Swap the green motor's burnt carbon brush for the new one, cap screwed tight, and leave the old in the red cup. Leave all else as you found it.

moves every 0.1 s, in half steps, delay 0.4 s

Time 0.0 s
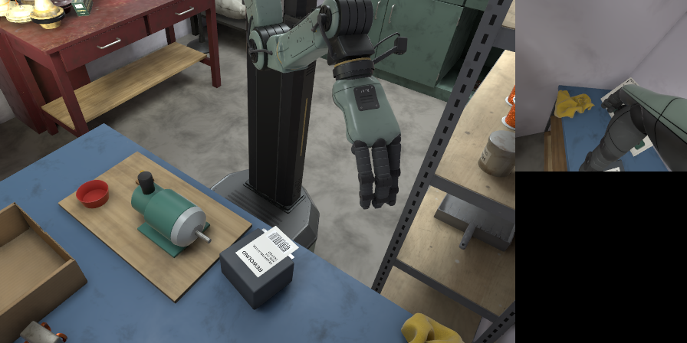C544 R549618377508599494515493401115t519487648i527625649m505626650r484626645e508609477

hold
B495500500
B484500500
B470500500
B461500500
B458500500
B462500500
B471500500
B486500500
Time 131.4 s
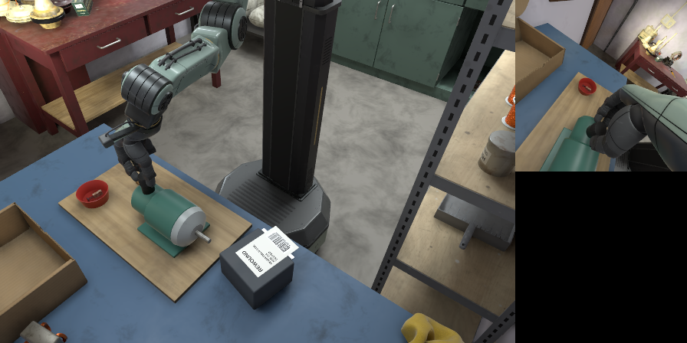C544 R435653410515598486431520569028t519531649i531577650m508579650r487552567e479598481

R499500498500428500500t500499500r500497508
R499500498498424501500t500501500r500499506
R501500496498424501500r500500504
R501500498500424500500
R501500498500424500500m501500500r500500502
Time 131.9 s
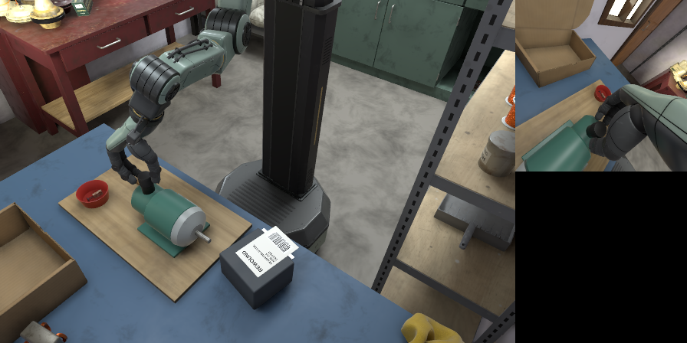C544 R435653410520598494406521528038t519527648i531584650m508584650r487549574e481604488

R501502498498426501500
R501500498498428499500
R502500499499428498500
R503500497499428498500
R503500497498428499500
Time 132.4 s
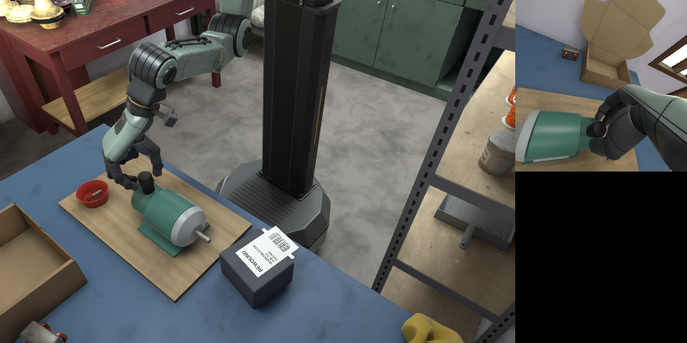C544 R435653410518598510412521457037t519528649i531584650m508584650r487548579e481611498

R502500499498428501500
R502500499500428500500
R502500499499428498500
R504500501499426498500
R502500501501426498500
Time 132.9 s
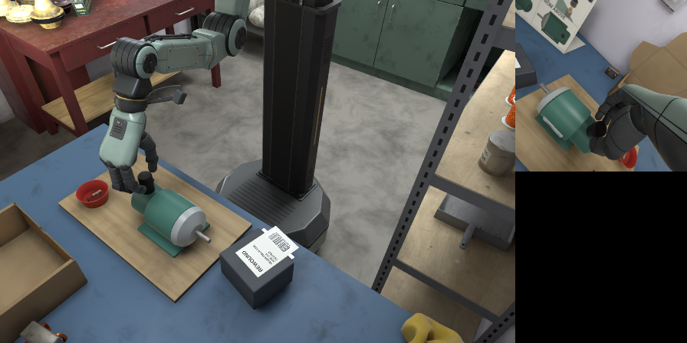C544 R435654410508598519461521410037t519528649i531584650m509584650r487548580e478612502

R502500501501426498500
R502498501499424498500
R502498501500424500500
R502500501500424500500
R503500503502424499500
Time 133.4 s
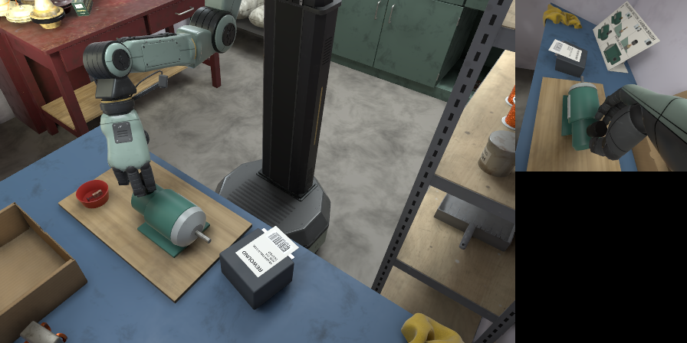C544 R435654410493598520529521407037t519528649i531584650m509584650r487548580e471608498

R501498504502424499500
R501498502499424498500
R501498502500424500500
R501498504502430499500
R501500502502440499500
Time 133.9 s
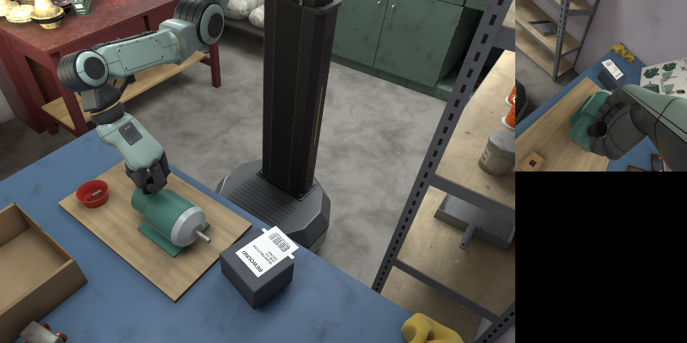C544 R435654410481598510585521452037t519528649i531584650m509584650r487548580e464598489

R501500502500456500500
R501498502500474500500
R498498501500486500500
hold
hold
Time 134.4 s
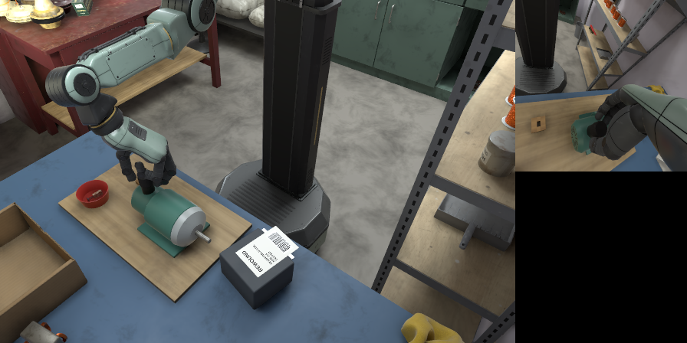C544 R436654410480598497597520513037t519528649i531584650m509584650r487548580e461585478

R500500500501502502500t500502500i500498500m500497500
R500500500501504502500t500505500i500495500m500494500
R501500502500504500500
R501500502500504500500t500504500i500495500m500494500
R500500500500504500500t500499500i500495500m500500499
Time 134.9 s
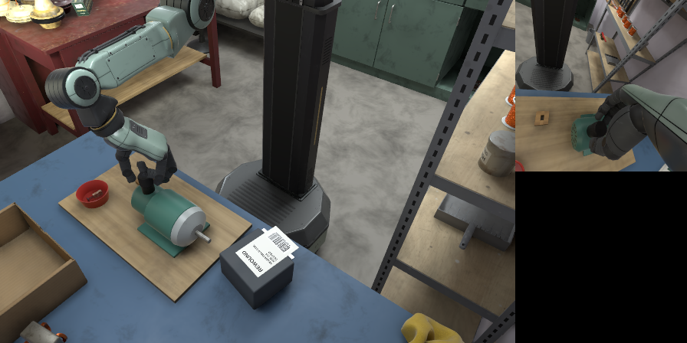C544 R435653410480598495595521522037t519528649i531584650m509584650r487548580e461582476

R500500500500504500500i500495500
R498500501500508500500t500504500i500499500m500497499
R499500498500516500500t501511498i499497499m499493499r500500497
R499500498500532500500t501513497i499495498m499492498r500500496
R499500498500548500500i499494498
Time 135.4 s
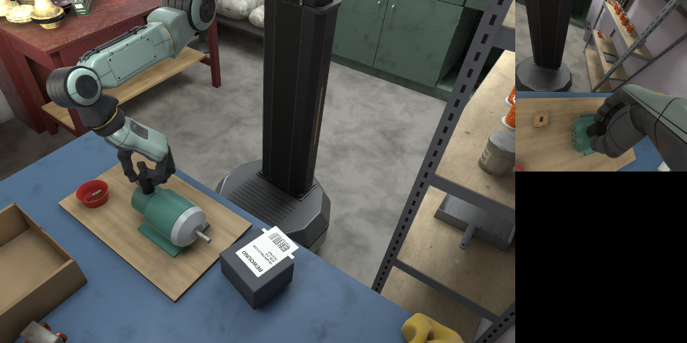C544 R436653411479598496596521519028t519531649i531577650m509579650r487548580e461583476

R499500496500564500500t501512497i499493498m500492497r500500496
R499500496500574500500t501514497i499493498m500491497
R497500497498576501500t501516496i499492498m500490497r500500497
R497500497498578501500t501517496i499491498m499489497r500501497
R498500499498578501500r500501497
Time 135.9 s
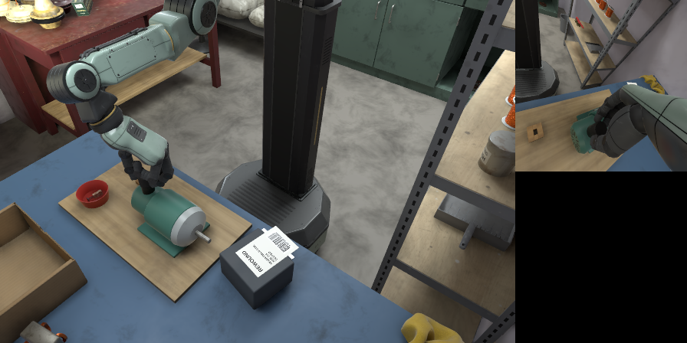C544 R436653410479598503597521489025t519533648i531577650m508578650r487548576e461588480

R498500499500576500500r500501497
R496500499500576500500i498492497m500489496r500501497
R496502499501578502500
R496500499501576502500
R496500501501574502500t500517495r500502499
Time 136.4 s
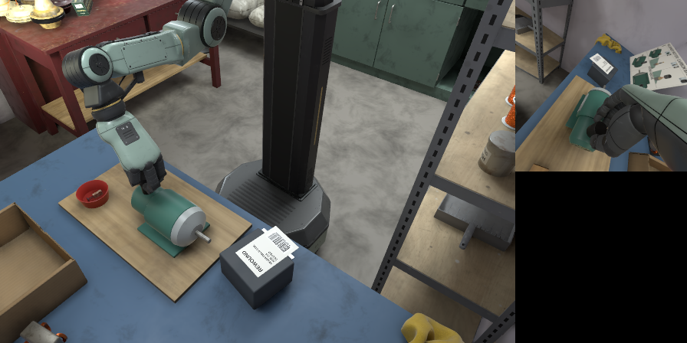C544 R436653410487598516563520425024t520533649i531576650m508577650r487549571e465601491

R496500501501574502500
R496500501500574500500
R497500503502574499500
R497500503502574499500
R497500503502572499500
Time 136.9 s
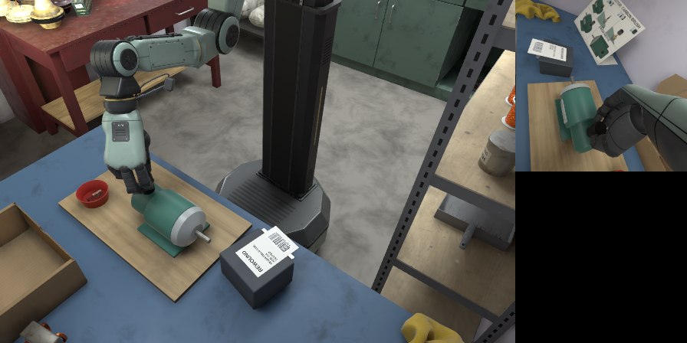C544 R435653410501598520496520402024t520533649i531576650m508577650r487551568e473610500

R497500503502572501500
R497500505502574501500
R499500504500574500500
R499500504500574500500t499517495i499493498
R499500504502576499500
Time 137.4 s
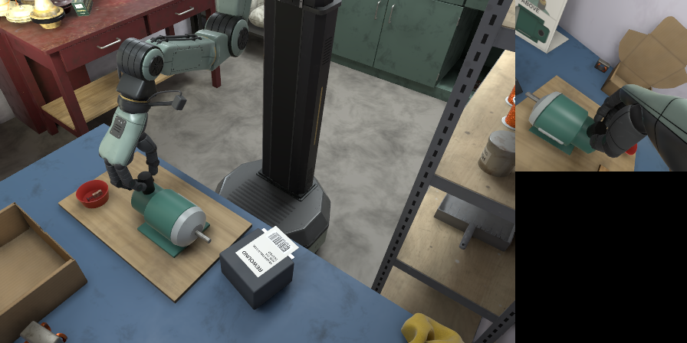C544 R435654410515598515433521429024t520533649i531576650m508577650r487552568e479613502

R499500504502578499500
R500500506501578498500
R500500506501576498500
R502500506502578499500
R501498504502572499500t507517496m499489495
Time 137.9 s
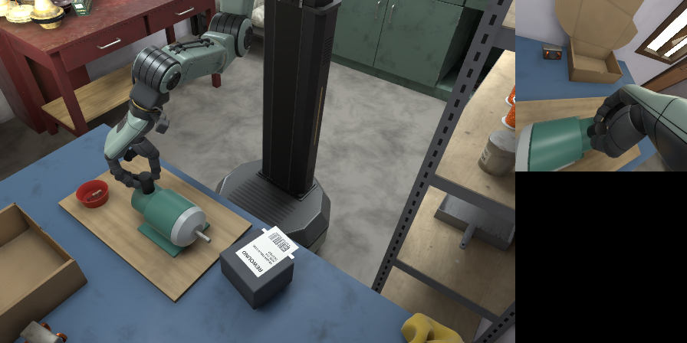C544 R435654410520598501402520492024t518533648i531575649m508577650r487552568e482610496

R501498504501562498500
R503498503501548498500
R503498503500530500500t510517496
R501498502500516500500
Rt512517496
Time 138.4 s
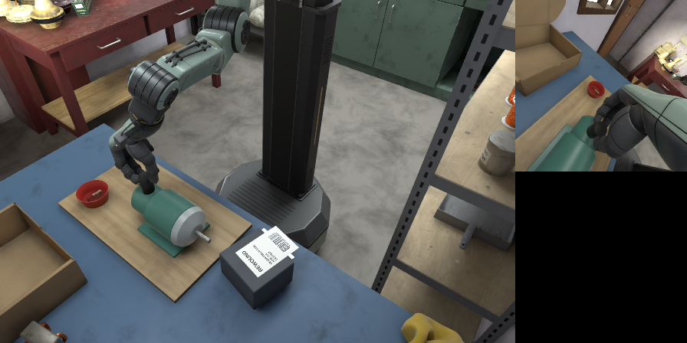C544 R435654410516598487421520558023t513534648i532574649m508577650r487552568e480602485

hold
hold
hold
Rt506509498i499496499m500496498
R497498497499498498500t500501500i501500500m500500501
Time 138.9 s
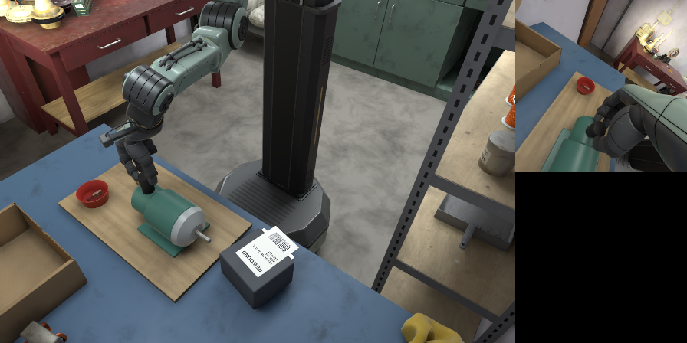C544 R435654411513598485434520573023t514533648i532576650m508575649r487552568e479598481

R497498497499496498500t500499500i500501500m500501500
R497500497498492499500m500501500
R499500496498484501500t501499500i499501500m500501500
R499500498500474500500t501499500i500501500m500501500
R499500496500460500500t501495500i500505500m500506500r500500501
R497500497500446500500t503496500i499507500m500509500r500498505
R499500498500434500500t504497500i499505500m501508500r500499506
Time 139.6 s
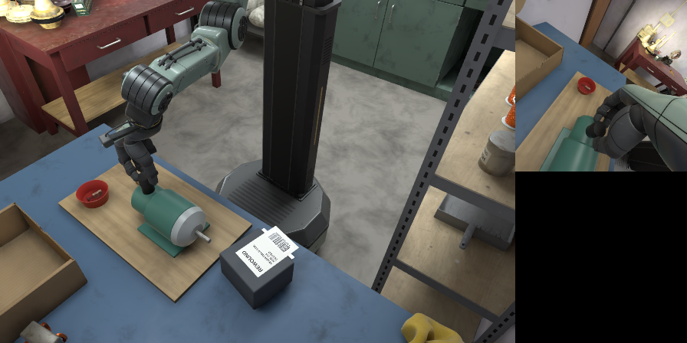C544 R435654411515598485432521570026t513532648i532577650m508576649r487552568e479598482

R499500498498426501500t504500500m501503500r500499506
R499500498498422501500r500499506
R499500498500422500500r500498505
R501500498500422500500r500498504
R501502498498424499500
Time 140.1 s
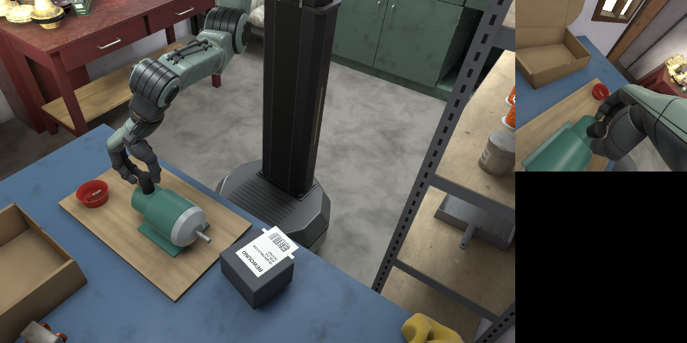C544 R435654410520598493408521534038t517527648i531584650m508585650r487550572e481604488

R501502498498426499500
R503500497498426501500
R502500499500434500500
R502500499499444498500
R501498498498458499500
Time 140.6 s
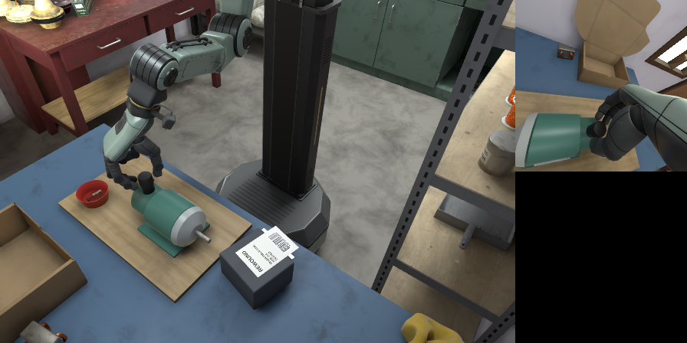C544 R435654410519598509410521462038t519528648i531584650m509585650r487548579e481611498

R500500500498476501500
R500500500500490500500
hold
hold
R500500500499500498500
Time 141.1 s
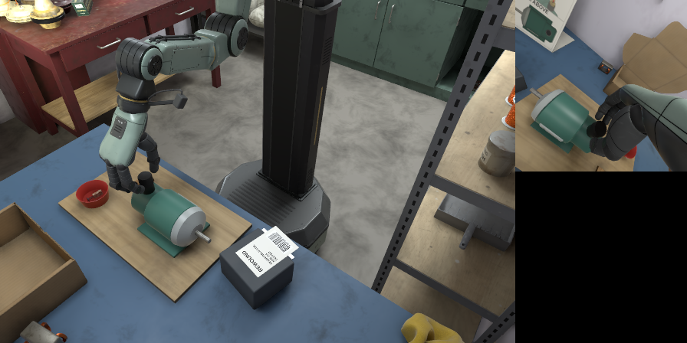C544 R435654410511598517446521419038t519528648i531584650m509585650r487548579e478613502

hold
hold
R501500502500502500500
Rt501503500i500496500m500496500
R502500499500502500500t501504500
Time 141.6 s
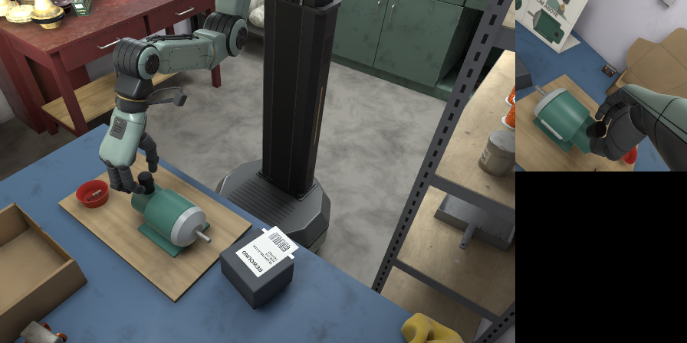C544 R435654410511598518450521416038t519528648i531584650m509585650r487548579e478612502

R500500500500504500500i500495500m500495500
R500500500500504500500t500503500i500495500m500495500
R500500500500504500500i500495500m500495500
R500500500500508500500t500503500i500501500m500495500
R501500502500516500500t501504499i499498499m499498499
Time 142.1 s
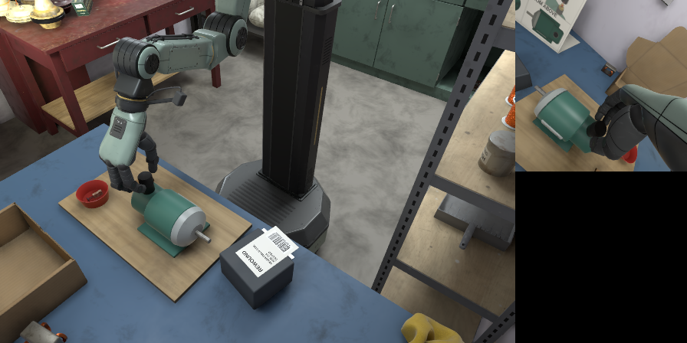C544 R435654410511598517449521417032t519530648i531581650m509582650r487548579e478613502

R501500502500532500500t501511498i499495499m499496498r500500497
R499500502500548500500i499494499r500500496
R499500502502558499500t503510498m500495498
R499500502502564499500t504512497i499493498m500493498r500500497
R499500502502566501500t505513497i499492498m500492498r500500497
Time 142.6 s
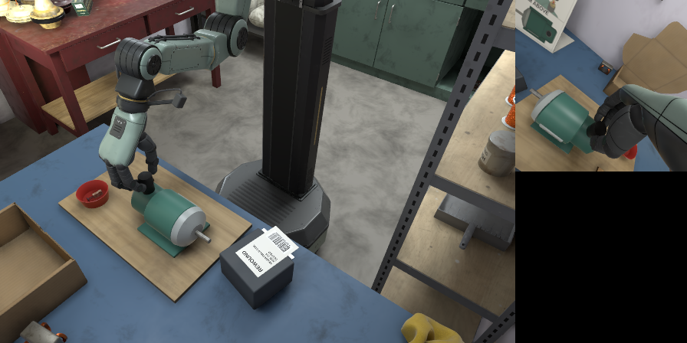C544 R435654410513598516442521421027t519532648i531579650m509578650r487548579e479613502

R499500502502566501500r500500497
R499500504500568500500t506515497i498492498m499491497r500501497
R499500504500568500500t508516496r500501497
R501500502502566499500t510516496r500501497
R500500500502566499500t511516496i498491497r500501497
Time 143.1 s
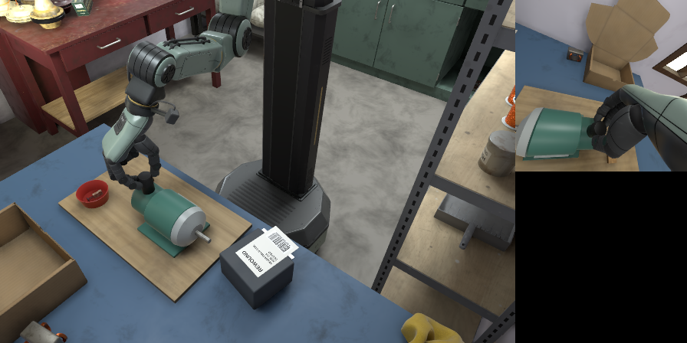C544 R435654410520598507409521464024t516534648i532576650m508578650r487548574e481611498

R501500502502566499500
R501500504502566499500
R501500502501562498500t511516496r500502499
R501500502501556498500
R501498502502540499500
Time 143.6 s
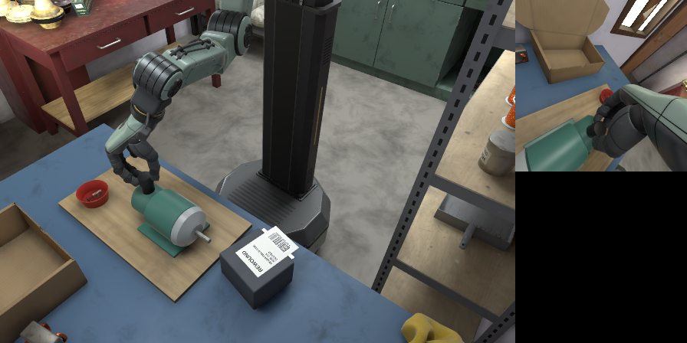C544 R435654410520598494405521525024t515534648i532576650m507577650r487550569e482606490

R501498502499522498500i498494498m500492497
R503498503499510498500t504517496
hold
Rt502517496i498495499
hold
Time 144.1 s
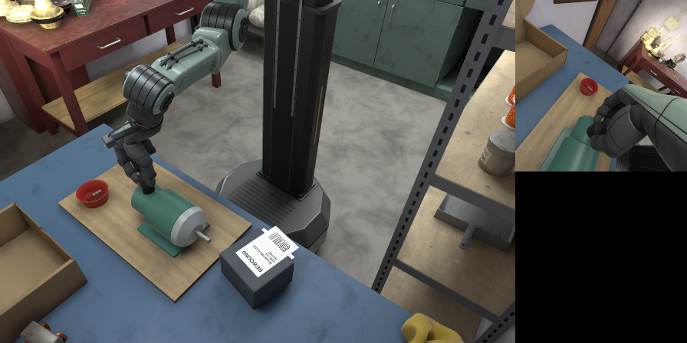C544 R435654410514598485431520570023t521533648i532574649m507577650r487552567e479598482

R501498502500500500500
hold
hold
hold
R503500503t501514496i499495498m500492497
R503500503499498498500t501506499i499498500m500497499
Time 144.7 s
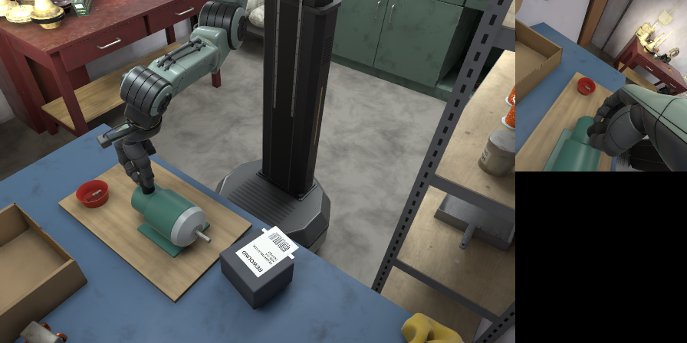C544 R435654410513598485434520573023t521534649i531574649m508578650r487552567e479597481

R503500503499494498500t500499500i500501500m500501500
R503500503499492498500
R503500503499484498500i500501500
R501500502499474498500t500499500i500501500m500501500
R500500500500460500500t500498500i500502500m500502500
R499500498500444500500t499495500i499507500m500505500r500499502
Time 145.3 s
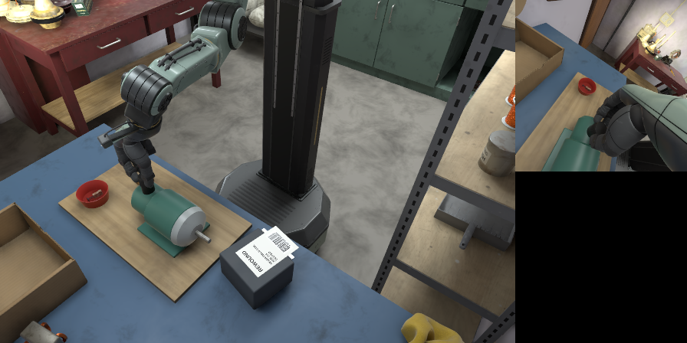C544 R435654410514598485432520571026t521532649i531576650m508579650r487552567e479597481

R499500498500432500500t498495500i499507500r500497507
R499500498498424501500t498498500r500497508
R499500498498420501500r500498508
R499500498498420501500r500499505
R501500496498424501500r500500504
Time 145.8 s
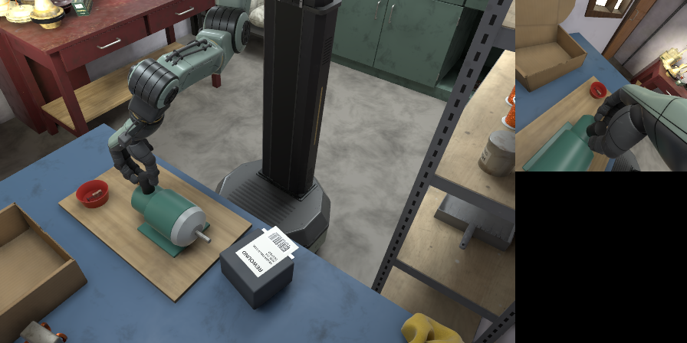C544 R435654410519598492411521541034t521528649i531581650m508583650r487551569e481602486

R501500496498424501500t500501500
R501500498500424500500
R501500498499426498500
R502500499498434499500
R502500499498442501500
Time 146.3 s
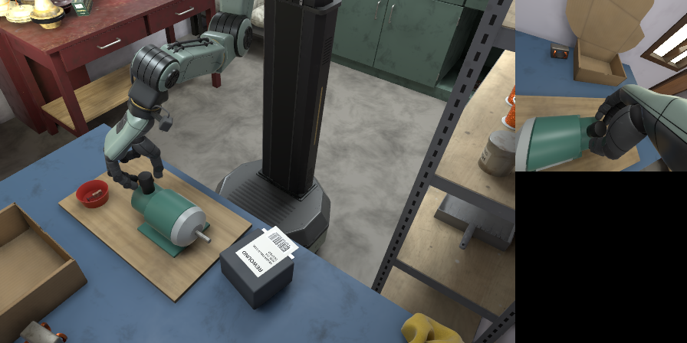C544 R435654410520598507407521469038t520527649i531584650m508584650r487548579e482610497

R502498499498458501500
R499498498498476499500
R500500500499490498500
R500500500
hold
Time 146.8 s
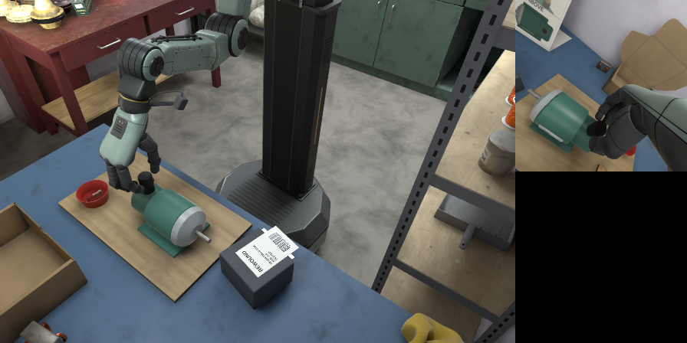C544 R435654410511598517444521420037t520528649i531584650m508584650r487549580e479613502

hold
Rt499502500i500499500m500499500
R500500500500502500500t499506500i500496500m500496500
R500500500500504500500i500495500m500495500
R500500500500504500500t500506500i500495500m500495500
R500500500500504500500t500501500i500495500m500495500
R500500500500504500500i500498500m500495500
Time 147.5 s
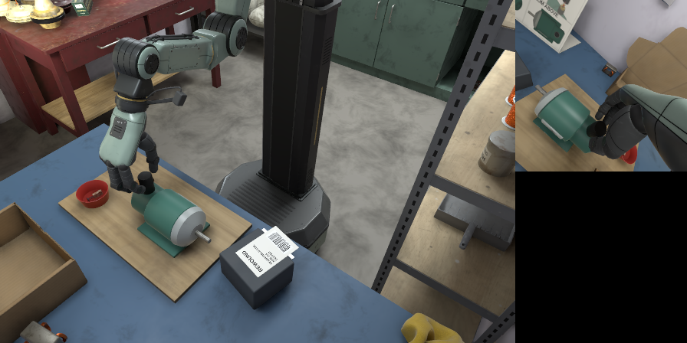C544 R435654410511598518450521416037t520528649i531584650m508584650r487549580e478612502

R500500500500508500500t501505499m500499500
R500500500500516500500t501512497i499496499m500497498r500500498
R501500502500532500500t502519495i499493498m500494497r500500496
R499500502500548500500t503519495i499492498m500492497
R498500501500558500500i499491498m500491497r500500496
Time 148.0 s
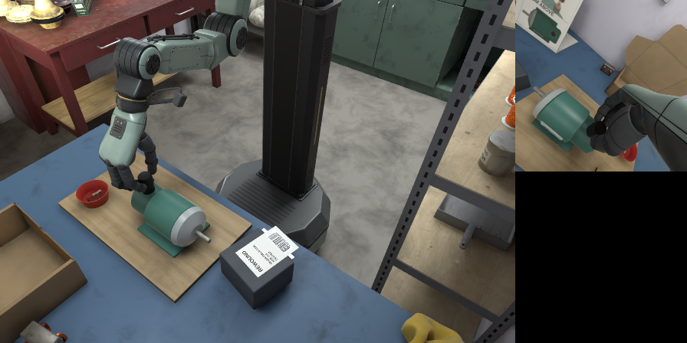C544 R435654410512598517446521418027t519532649i531579650m508578650r487549580e478612502

R498500501502564499500t507518495r500500497
R499500502502566499500t509518495r500500497
R499500502502568501500r500501497
R499500502502568501500
R499500504502568499500t511518495m499490496r500501497
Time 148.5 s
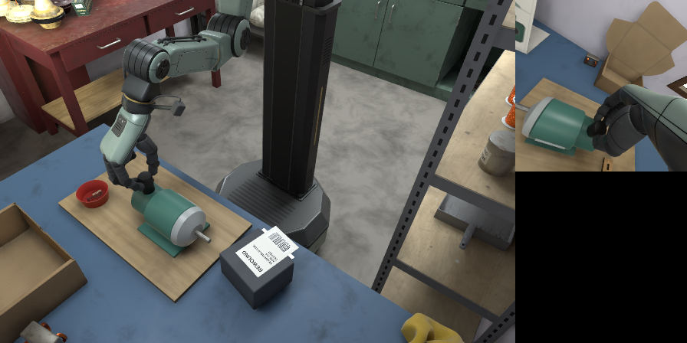C544 R435654410517598512421521442024t514535648i531577650m508579650r487549575e481613501

R499500504502566499500
R500498500502566499500t514518495i497492497m499492497r500501497
R500500500502568499500
R501500502501566498500
R498498501499562498500
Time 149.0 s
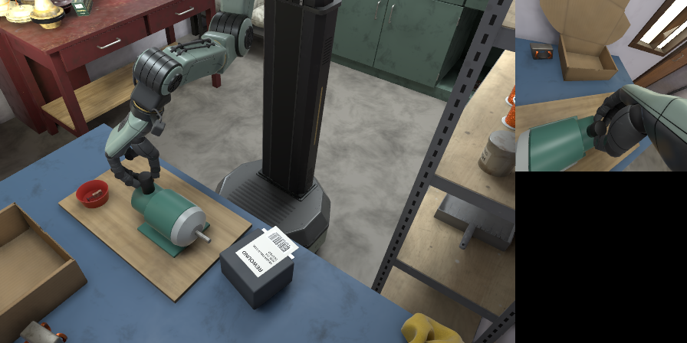C544 R435654411521598499402521501022t513535648i532577650m508577649r487550571e482609494

R498498499502554499500
R498500501502534499500t508519495m500493497r500501499
R499500502499516498500
R499498502499508498500
R499500502501506498500
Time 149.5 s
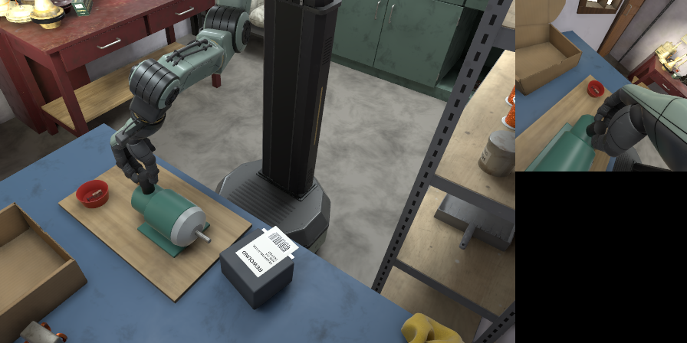C544 R435654411516598487421521558024t519534649i531577650m508577649r487551568e480601485

R501500502501506498500
R501500504499506498500
hold
R501500504500502500500
hold
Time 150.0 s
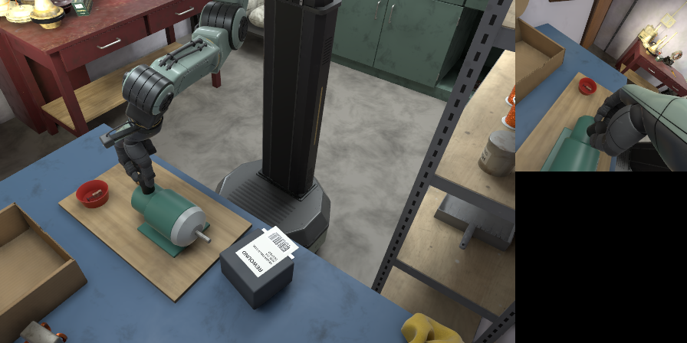C544 R435654410514598485432520571024t521534649i531577649m508578649r487552567e479598481

Rt504519494i499493498
Rt503515496i499495499m500494498
R501500502499500498500t501505499i500498499m500498499
R501500502499498498500t500499500i499500500m500501500
R501498502i500501500
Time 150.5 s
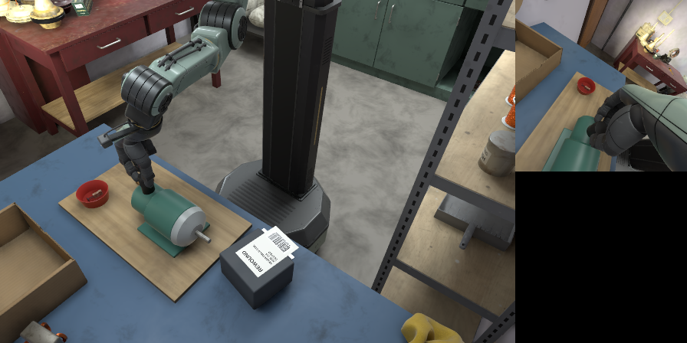C544 R435654410513598485434520572024t521534649i531576649m508578649r487552567e479597481

R501496502500494500500t501500500m500501500
R500490500500482500500t501500500i500501500m500501500
R500484500500468500500t500498500i500503500m500503500
R500478500501452502500t499493499i500508500m500507500r500499504
R499472498504442505500t498490499i500511500m500510500r500498506
R501472498505438509500t498490499i500512500m500511500r500499507
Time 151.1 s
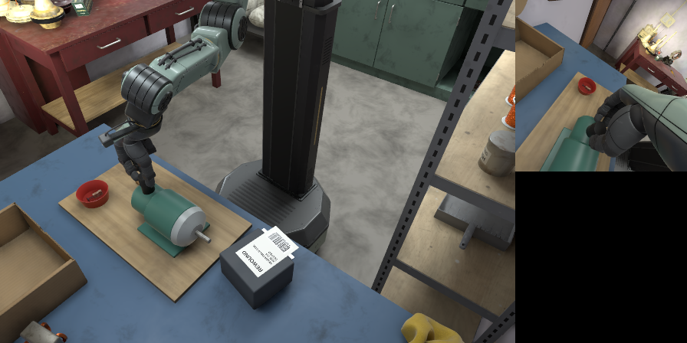C544 R435653410514598485431521569028t522531649i531578650m508579649r487552567e479598481

R503474497503438512500t499490500i500511500m500511500r500499507
R506474500503438516500r500499506
R510472507500440523500r500499505
R515472516498446530500
R520474525494450537500
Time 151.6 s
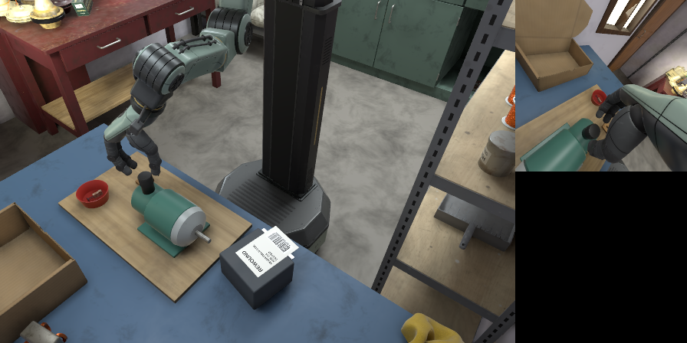C544 R435646410515599496405515527051t520521648i531591650m508592649r487550574e482604487

R524476531489452541500
R525476534487452541500
R521478536482454539500
R518480534479458535500
R516482533478460531500
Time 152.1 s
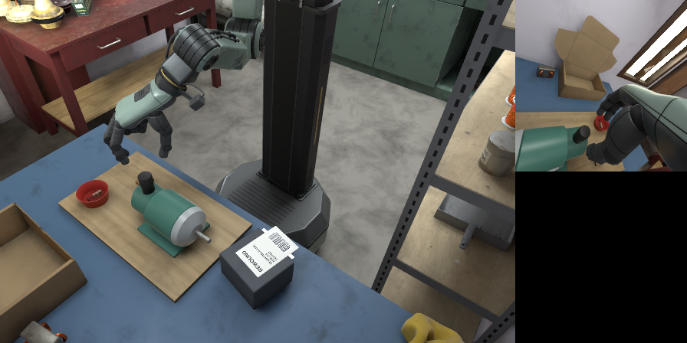C544 R438638414488599496404488474062t520516649i531597650m508597649r487549580e490616503

R515484531477462528500
R513486530476464524500
R512488528477468521500
R509490522482476516500
R503496512488486508500
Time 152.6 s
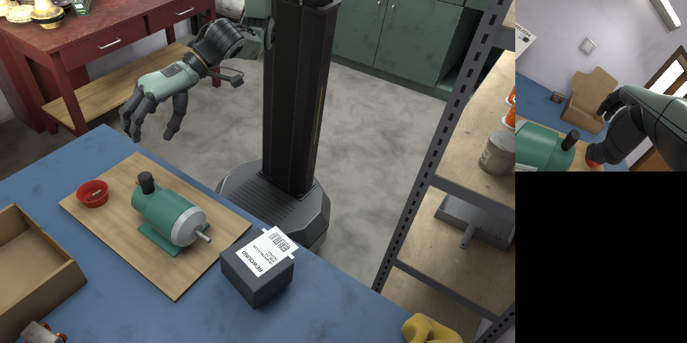C544 R442631423462587469433451444062t520516649i531597650m508597649r487549580e499627536

R501500504492494502500
R500502500
hold
hold
hold
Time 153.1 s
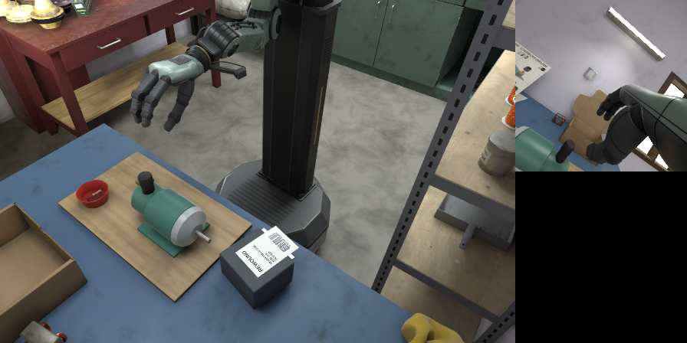C544 R444628427459574447455433441062t520516649i531597650m508597649r487549580e505627556

hold
hold
hold
hold
hold
